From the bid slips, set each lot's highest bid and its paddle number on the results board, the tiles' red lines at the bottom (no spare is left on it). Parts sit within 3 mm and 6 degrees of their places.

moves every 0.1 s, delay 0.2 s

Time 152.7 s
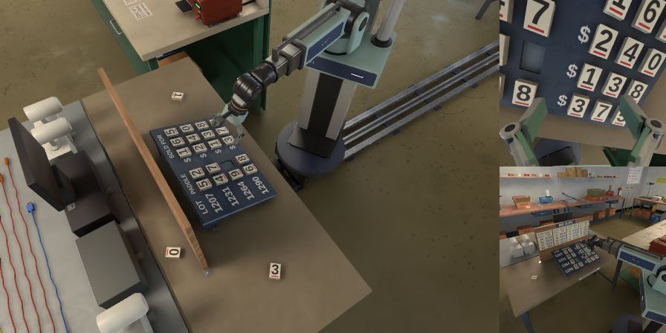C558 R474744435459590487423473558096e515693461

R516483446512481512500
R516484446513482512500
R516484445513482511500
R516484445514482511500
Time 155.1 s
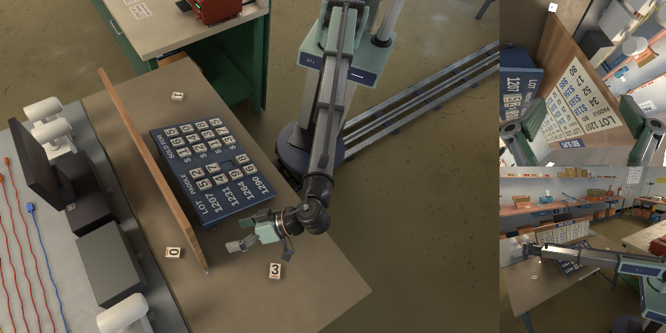C558 R486713324413549497474450417096e542686350

R463492454522491510500
R461492457522492510500
R460493462522493510500
R463494469520494509500
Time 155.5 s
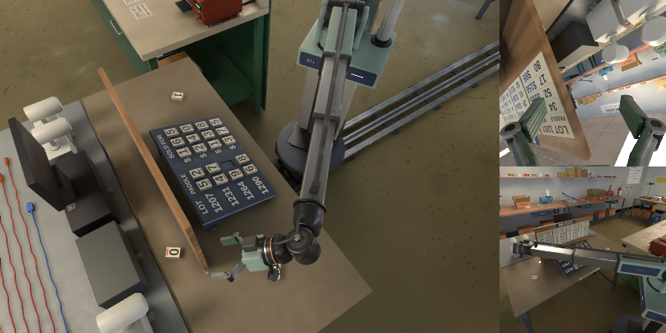C558 R475710308408539499488470405096e534689333

R470495477517495507500
R479497486512496505500
R488498493
hold
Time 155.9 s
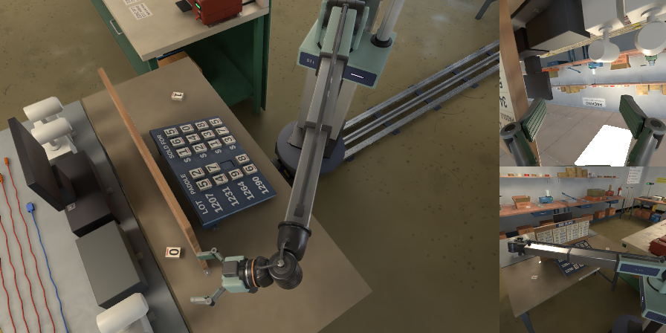C558 R463708297405530500497493400096e524692321

hold
hold
hold
hold
hold
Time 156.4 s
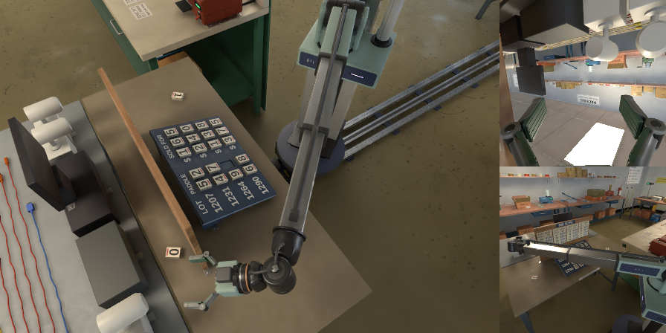C558 R460708295404528500500499400096e522692319

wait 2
R500501500
R500504500e500504500
R500509500e499509500
R500516500e500516500
R500523500e500523499
R500529500e499529499
R500534500e499534499
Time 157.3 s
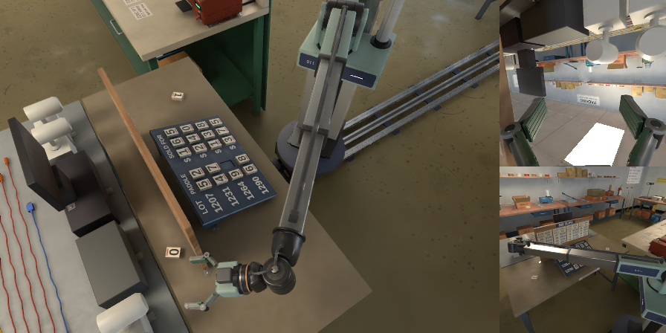C558 R460710295404528500500498400096e522695319

R500534500e499534499
R500532500e500532500
R500530500e500530500
R500529500e500529500
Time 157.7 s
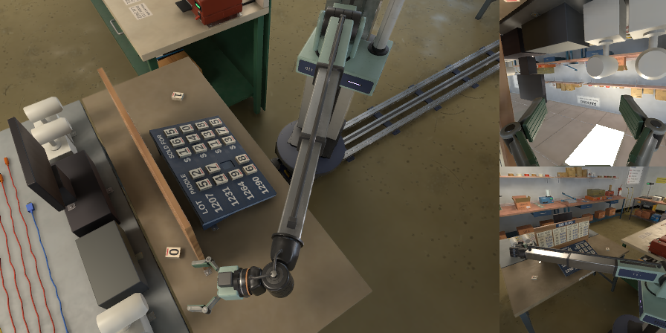C558 R460721295404528500500499400096e522705319

R500529500e499529499
R500528500e500528500
R500528500e500528500
R500528500e500528500
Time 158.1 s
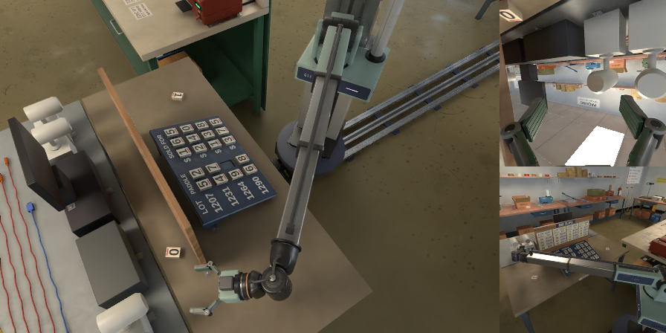C558 R460731295404528500500498400096e522715319

R500528500e500528500
R500527500e500527500
R500528500e500528500
R500528500e500528500
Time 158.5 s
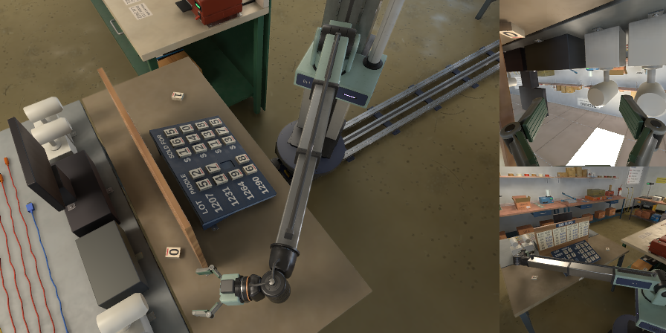C558 R460740295404528500500499400096e522725319

R500528500e500528500
R500528500e500528500
R500527500e500527500
R500524500e500524500
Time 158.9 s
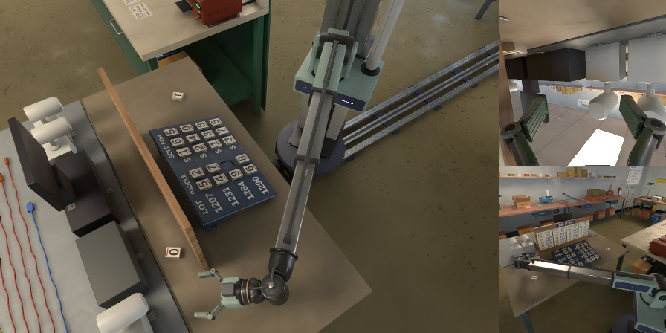C558 R460751295404528500500498400096e522736319

R500519500e499520499
R500512500
hold
hold
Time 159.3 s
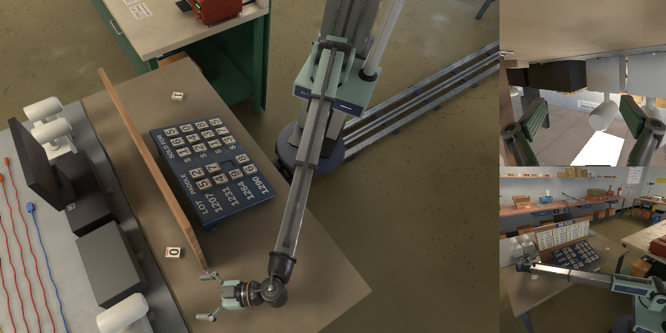C558 R460758295404528500500499400096e522742319

hold
hold
R496502500
R491502501
R482504502
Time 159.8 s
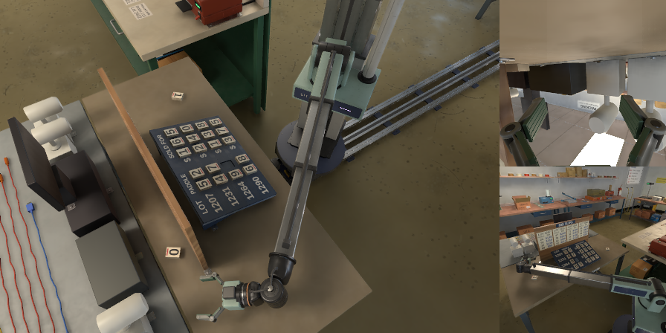C558 R460759295404528500500499400096e522744319

R474505504500500499500
R465507506
R458509509
R453510513500500499500
